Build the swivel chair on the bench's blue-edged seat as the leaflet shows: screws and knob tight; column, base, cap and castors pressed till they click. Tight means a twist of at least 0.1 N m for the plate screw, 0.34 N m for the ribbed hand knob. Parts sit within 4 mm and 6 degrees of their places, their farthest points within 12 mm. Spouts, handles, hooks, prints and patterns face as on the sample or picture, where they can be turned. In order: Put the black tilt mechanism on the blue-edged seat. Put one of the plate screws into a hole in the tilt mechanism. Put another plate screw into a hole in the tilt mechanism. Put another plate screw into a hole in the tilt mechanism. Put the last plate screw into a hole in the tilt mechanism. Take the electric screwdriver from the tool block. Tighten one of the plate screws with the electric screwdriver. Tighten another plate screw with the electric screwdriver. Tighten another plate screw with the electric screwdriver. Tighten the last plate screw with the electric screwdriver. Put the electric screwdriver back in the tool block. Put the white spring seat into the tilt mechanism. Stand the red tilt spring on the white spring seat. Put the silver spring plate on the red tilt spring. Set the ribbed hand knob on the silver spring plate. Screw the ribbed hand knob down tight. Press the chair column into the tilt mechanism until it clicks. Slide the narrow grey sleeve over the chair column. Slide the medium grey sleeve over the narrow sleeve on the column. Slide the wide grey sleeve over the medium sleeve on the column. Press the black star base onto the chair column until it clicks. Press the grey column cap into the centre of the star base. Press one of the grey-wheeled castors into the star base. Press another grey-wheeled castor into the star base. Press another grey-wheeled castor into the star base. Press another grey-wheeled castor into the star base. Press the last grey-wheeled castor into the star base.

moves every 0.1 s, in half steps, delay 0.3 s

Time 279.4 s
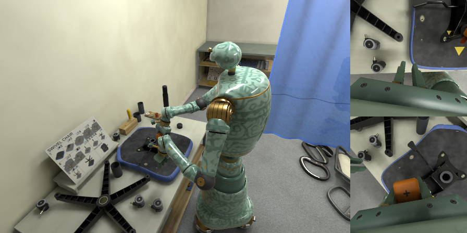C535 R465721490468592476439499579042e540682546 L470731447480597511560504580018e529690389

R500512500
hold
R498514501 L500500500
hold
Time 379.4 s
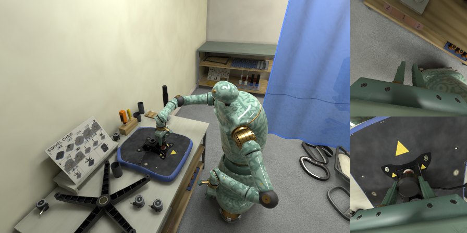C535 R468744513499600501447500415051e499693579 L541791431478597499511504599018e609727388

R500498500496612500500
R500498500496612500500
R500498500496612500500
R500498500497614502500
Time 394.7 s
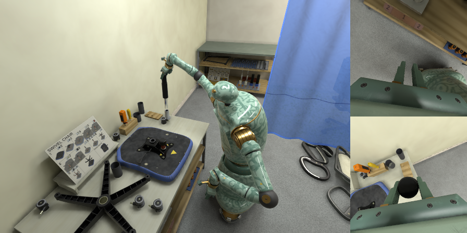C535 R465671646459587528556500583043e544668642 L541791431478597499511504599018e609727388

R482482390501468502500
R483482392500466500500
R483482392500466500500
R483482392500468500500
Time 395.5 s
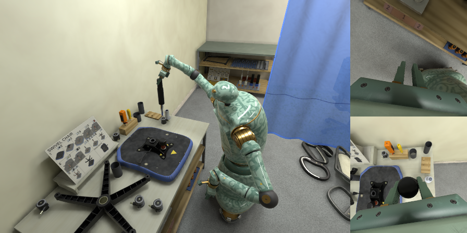C535 R458666606451587509518500598043e534661633 L541791431478597499511504599018e609727388

R484482394500468500500
R484482394500468500500
R486480392499468503500
R487482394501468502500
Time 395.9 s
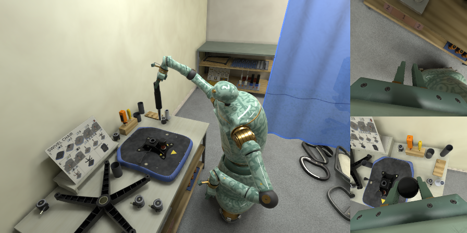C535 R454663583451587497494500600043e526656624 L541791431478597499511504599018e609727388

R487482399500470500500
R488484408500472500500
R491486429498478501500
R498490464
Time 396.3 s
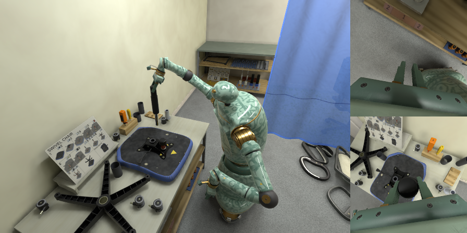C535 R451660560453587486471500596043e518653611 L541791431478597499511504599018e609727388

R500494493
hold
hold
hold
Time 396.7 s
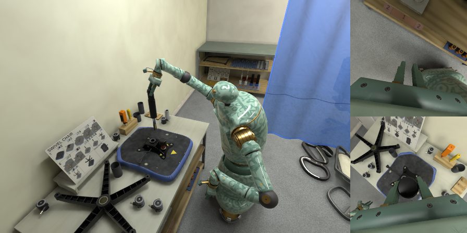C535 R449658544456587478456501590043e513651600 L541791431478597499511504599018e609727388

hold
R504494502
R504494502
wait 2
R495492456500498500500
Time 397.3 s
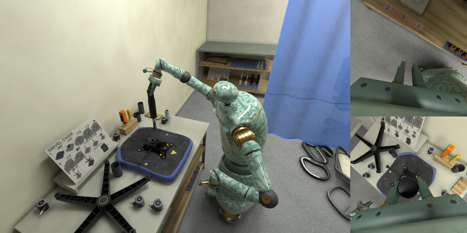C535 R449658545456587478456501590043e513651600 L541791431478597499511504599018e609727388

R486488413501496502500
R485486395
R490492411
R493506441500498500500
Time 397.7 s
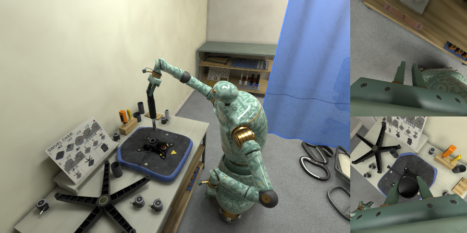C535 R448657539456587478456501590043e512651598 L541791431478597498511504599018e609727388

R497524467
R499532487
R501530497
R503524501
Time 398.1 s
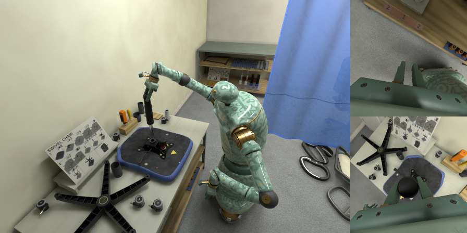C535 R445658523456587478454500589043e510649582 L541791431478597499511504599018e609727388

R504518502
R504508500
hold
hold
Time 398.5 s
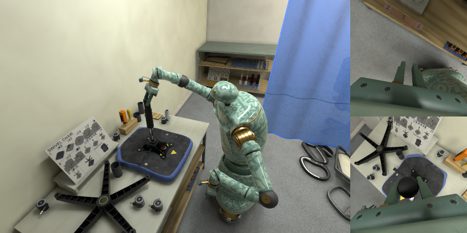C535 R445664522456587477454500589043e508652584 L541791431478597499511504599018e609727388

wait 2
R501498502
R501502502
R501506502
R503506501
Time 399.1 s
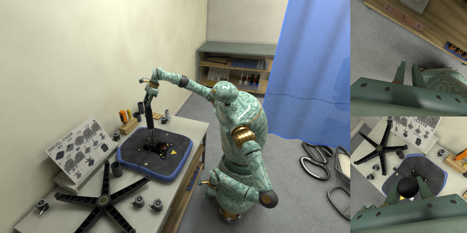C535 R445665522456587478454500589043e508653584 L541791431478597499511504599018e609727388

R503504501
R503504501
R501506502
R503504501
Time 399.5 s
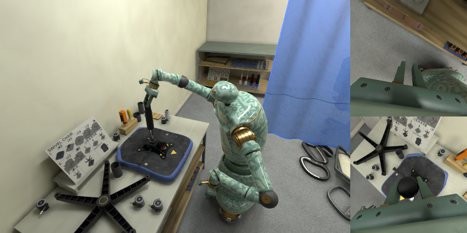C535 R445667522456587477454500589043e507654585 L541791431478597499511504599018e609727388

R504500502
hold
R503496501503500501500
hold
